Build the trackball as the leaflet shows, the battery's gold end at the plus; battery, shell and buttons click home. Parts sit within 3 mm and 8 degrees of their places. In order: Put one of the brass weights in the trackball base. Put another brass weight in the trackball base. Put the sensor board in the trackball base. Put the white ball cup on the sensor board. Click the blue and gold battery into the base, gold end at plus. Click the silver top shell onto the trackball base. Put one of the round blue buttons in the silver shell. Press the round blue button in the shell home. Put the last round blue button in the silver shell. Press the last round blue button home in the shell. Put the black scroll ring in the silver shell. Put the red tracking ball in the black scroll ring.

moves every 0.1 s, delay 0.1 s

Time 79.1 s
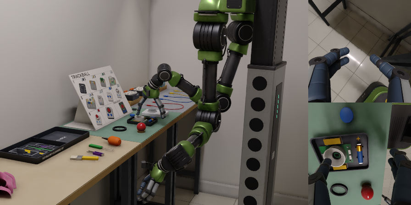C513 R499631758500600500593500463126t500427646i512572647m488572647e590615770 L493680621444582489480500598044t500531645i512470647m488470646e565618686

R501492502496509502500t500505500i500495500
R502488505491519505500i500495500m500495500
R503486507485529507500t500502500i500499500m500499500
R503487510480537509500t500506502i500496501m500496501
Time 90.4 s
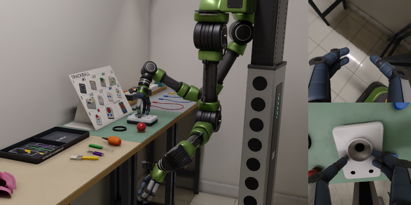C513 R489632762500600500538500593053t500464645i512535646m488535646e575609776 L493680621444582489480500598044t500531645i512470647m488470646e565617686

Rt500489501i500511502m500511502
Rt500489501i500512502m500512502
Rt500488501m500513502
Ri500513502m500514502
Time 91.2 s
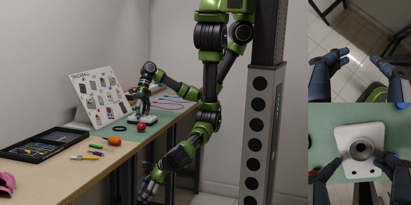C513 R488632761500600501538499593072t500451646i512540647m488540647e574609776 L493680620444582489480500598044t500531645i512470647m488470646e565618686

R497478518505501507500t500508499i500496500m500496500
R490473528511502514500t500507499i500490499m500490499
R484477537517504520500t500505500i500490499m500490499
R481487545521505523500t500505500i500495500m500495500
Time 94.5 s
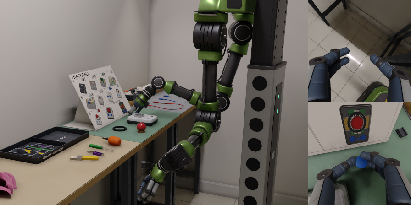C513 R473639792454576546552481583010t500487642i512505641m488523647e592615777 L493680621444582489480500598044t500531645i512470647m488470646e565618686

R504481497500497500500t500507498i500504502m500482494
R514470486500489500500t500505499i500505503m500483495
R526463474500479500500t500503500i500506503m500486496
R539465462500470500500t500501500i500506502m500488496
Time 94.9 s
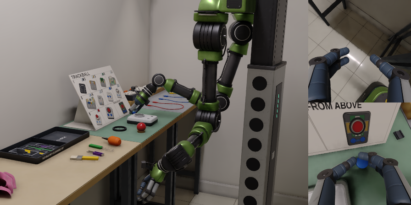C513 R474635791453576544549481585012t500486643i512506642m488523647e592615777 L493680621444582489480500598044t500531645i512470647m488470646e565618686

R548472453500463500500t500501500i500506502m500490497
R552483449500459500500t500499500i500505502m500492498
R551492449500459500500i500504501
R543500456500465500500t500502499m500492498
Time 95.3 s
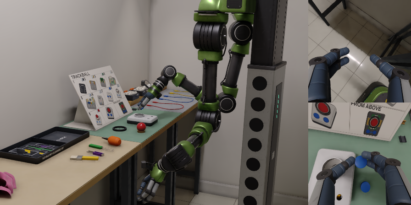C513 R488625777440576525516481597018t500482645i512513645m488521646e601617776 L493680621444582489480500598044t500531645i512470647m488470646e565618686

R534506466499472500500t500506499i500499500m500492498
R523510477499481500500t500510497i500496499m500491497
R514511487t500511497i500495499m500490497
R507508493500495500500t500509497i500497499
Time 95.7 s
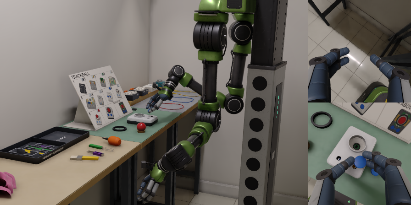C513 R500626765435576503483481597018t500482645i512514645m488520646e610618776 L493680621444582489480500598044t500531645i512470647m488470646e565618686

Rt500505499i500501500m500491498
Rt500502499i500503501m500492498
Rt500501500i500504501m500493498
Rt500501500m500494498
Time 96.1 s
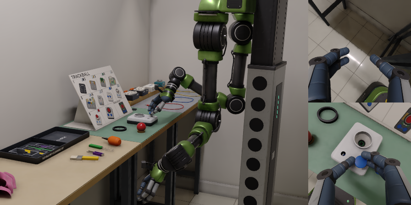C513 R501628763435576501479481596018t500482645i512513645m488521647e612618776 L493680621444582489480500598044t500531645i512470647m488470646e565618686

Rt500501500i500503501m500495499
Rm500496499
R502502501i500502501
R502504501t500501499m500497499
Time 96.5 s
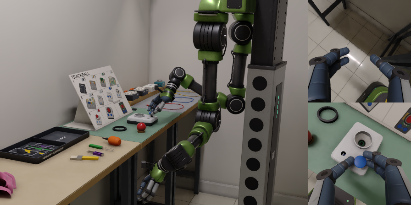C513 R501628763435576501478481596020t500480646i512516646m488520647e612618775 L493680621444582489480500598044t500531645i512470647m488470646e565618686

R502506500
R502506500i500501500
Rt500504499i500499500m500495499
Rm500496499
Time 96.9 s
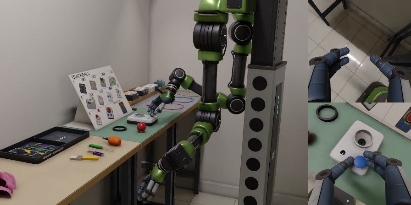C513 R501630763435576501478481596021t500480645i512517646m488520647e613618775 L493680621444582489480500598044t500531645i512470647m488470646e565618686

Rt500501500i500499500m500499500
Rt500499500i500501500m500501500
Rt500497500i500503500m500502500
R501501500t500495500i500505500m500503500
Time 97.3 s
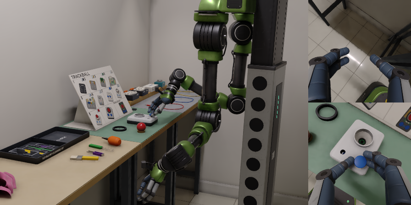C513 R502631763435576501479481596021t500480645i512516646m488521647e613618775 L493680621444582489480500598044t500531645i512470647m488470646e565618686

hold
Rm500501500
Rt500496501
Rt500495501
hold
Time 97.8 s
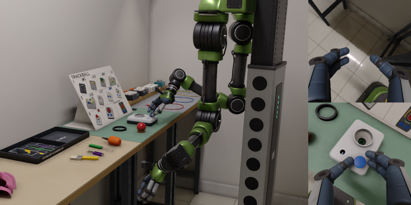C513 R502631763435576501479481596027t500477645i512521646m488524647e613618775 L493680621444582489480500598044t500531645i512470647m488470646e565618686

Rt500494501
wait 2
R501495500t500494502
R501490501501500500500
R500486508505500500500
R500486515510500500500t500501500i500502500
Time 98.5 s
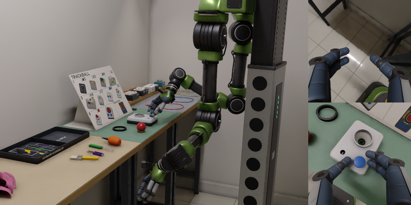C513 R502629763435576501479481596033t500472646i512521646m488524647e613618775 L493680621444582489480500598044t500531645i512470647m488470646e565618686

R500491518512500500500t500504499
R500496516510500500500
R500502510507500500500
R501506505
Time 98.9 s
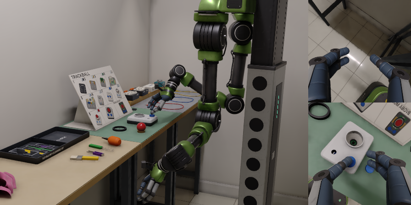C513 R501626769435575509479470593030t500475646i512523646m488524647e611618776 L493680621444582489480500598044t500531645i512470647m488470646e565618686

R501509502
R502511501
R502513501
R502515502t500498501
